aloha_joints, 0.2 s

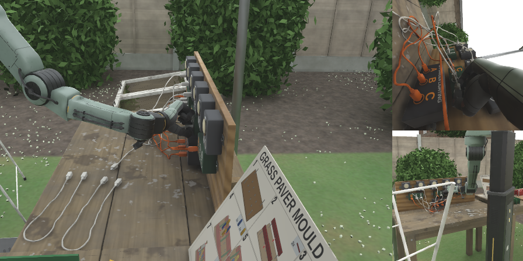R joints 58 37 47 82 -76 -137, 641 -450 136, 81 -16 -56, 47 74 48, 1, tips 21 43 128, 24 71 131, 8 54 75, -13 51 67. Torso joints 659. Base. Camera -85 -1376 613, 58 72 -38, 79 -62 3
[1.013, 0.645, 0.821, 1.434, -1.329, -2.391, 0.01, 0.021, 0.043, 0.128, 0.024, 0.071, 0.131, 0.008, 0.054, 0.075, -0.013, 0.051, 0.067, 0.659, 0.000, 0.000, 0.000]

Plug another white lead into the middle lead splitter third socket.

[1.013, 0.629, 0.853, 1.429, -1.332, -2.375, 0.00, 0.025, 0.068, 0.113, 0.029, 0.046, 0.115, 0.008, 0.053, 0.076, -0.013, 0.051, 0.068, 0.659, 0.000, 0.000, 0.000]
